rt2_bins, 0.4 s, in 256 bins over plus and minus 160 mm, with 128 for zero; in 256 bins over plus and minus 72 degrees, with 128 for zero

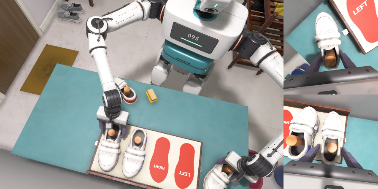R 627 -144 79, 30 8 -95, 26 -97 0, 93. L 513 408 43, -1 0 -100, -26 -97 0, 68. Base. Camera 743 40 961, -38 -16 -91, -47 88 3

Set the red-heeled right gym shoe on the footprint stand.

0 112 124 189 129 133 108 76 131 111 195 128 128 132 139 128 128 128
